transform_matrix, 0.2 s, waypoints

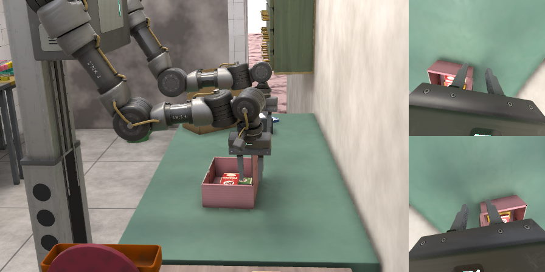R 552 -195 144, 0 12 -99, -100 4 0, 40. L 566 214 144, -1 -12 -99, 100 -4 -1, 40. Base. Camera 624 -1441 654, -15 94 -30, 99 14 -4
right matrix: -0.038 -0.999 0.000 0.552 -0.992 0.038 0.121 -0.195 -0.121 0.004 -0.993 0.144; gripper: 0.040
left matrix: 0.041 0.999 -0.011 0.566 0.992 -0.042 -0.120 0.214 -0.121 -0.005 -0.993 0.144; gripper: 0.040
base: 0.000 0.000 0.000

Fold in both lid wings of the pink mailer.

right matrix: -0.039 -0.999 0.001 0.552 -0.992 0.039 0.122 -0.194 -0.122 0.004 -0.993 0.144
left matrix: 0.035 0.999 -0.007 0.566 0.992 -0.035 -0.121 0.213 -0.121 -0.003 -0.993 0.144
